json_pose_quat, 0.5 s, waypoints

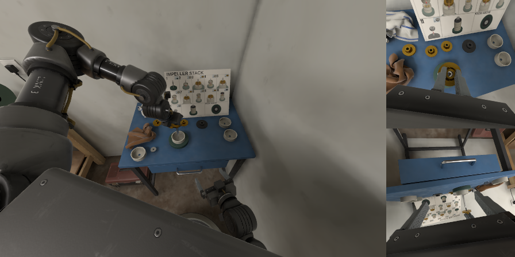R 346 19 870, 67 57 -47, -65 76 0, 110. L 526 246 976, 54 -3 -84, -5 -100 0, 21. Base. Head 18 50. Camera 123 24 1455, 61 20 -77, 31 -95 0
{"right": {"position": [0.346, 0.019, 0.870], "rotation": [0.483, -0.295, 0.805, 0.179], "gripper": 0.110}, "left": {"position": [0.526, 0.246, 0.976], "rotation": [0.006, 0.959, -0.024, 0.283], "gripper": 0.021}, "base": [0.000, 0.000, 0.000], "head": [0.313, 0.874]}

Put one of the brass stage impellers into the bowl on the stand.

{"right": {"position": [0.345, 0.018, 0.870], "rotation": [0.488, -0.294, 0.802, 0.176]}, "left": {"position": [0.526, 0.246, 0.962], "rotation": [0.007, 0.958, -0.027, 0.284], "gripper": 0.015}}
